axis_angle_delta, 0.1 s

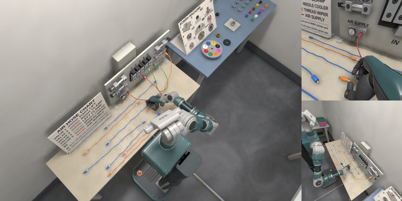R 353 -247 40, -6 49 -87, 99 11 -1, 10, tips 18 29 106, 18 64 108, 6 43 74, -10 41 66, -22 39 60. Base. Camera -30 269 1702, 23 -31 -92, -73 -68 4

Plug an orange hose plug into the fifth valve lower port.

position: 0.8 -0.4 -0.6; rotation: -0.71 0.66 0.24 0.1; gripper: 1.0; thumb: 0.0 0.0 0.0; index: 0.0 0.0 0.0; middle: 0.0 0.0 0.0; ring: 0.0 0.0 -0.1; little: 0.0 0.0 0.0
base: 0.0 0.0 0.0
